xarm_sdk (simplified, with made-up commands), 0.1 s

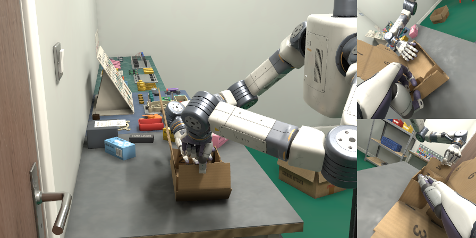R 454 -76 5, -24 35 -90, -10 92 38, 29, tips 51 105 74, 27 144 97, 4 153 102, -17 144 97, -40 123 86. L 490 198 111, 4 -6 -100, 10 99 -5, 4, tips 17 -33 106, 18 -60 107, 6 -45 63, -10 -43 56, -22 -42 50. Base. Camera 644 1303 582, -8 -95 -28, -100 9 -2
right.set_servo_cartesian([453.8, -75.6, 5.2, 157.0, -10.7, -169.0])
right.set_gripper_position(253)
right.move_thumb(51.4, 105.0, 74.1)
right.move_index(26.8, 143.8, 96.7)
right.move_middle(4.4, 153.4, 102.1)
right.move_ring(-17.5, 144.5, 97.3)
right.move_little(-39.8, 122.6, 85.6)
left.set_servo_cartesian([490.1, 198.0, 111.0, -176.9, 2.7, 174.5])
left.set_gripper_position(36)
left.move_thumb(16.8, -33.0, 105.6)
left.move_index(18.2, -59.6, 107.1)
left.move_middle(6.2, -44.6, 62.9)
left.move_ring(-9.8, -43.1, 55.6)
left.move_little(-22.3, -41.7, 50.5)
base.move(0.0, 0.0, 0.0)

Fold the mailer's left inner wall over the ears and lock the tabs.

right.set_servo_cartesian([452.7, -77.2, -7.2, 157.6, -12.0, -169.1])
right.set_gripper_position(266)
right.move_thumb(50.5, 104.0, 76.3)
right.move_middle(4.5, 152.9, 101.9)
right.move_little(-39.8, 123.6, 84.6)
left.set_servo_cartesian([492.8, 222.3, 126.1, -174.9, 2.7, 174.6])
left.set_gripper_position(130)
left.move_thumb(16.8, -25.0, 107.6)
left.move_index(17.2, -66.6, 107.1)
left.move_middle(6.2, -44.6, 69.9)
left.move_ring(-9.8, -41.1, 59.6)
left.move_little(-21.3, -39.9, 55.3)
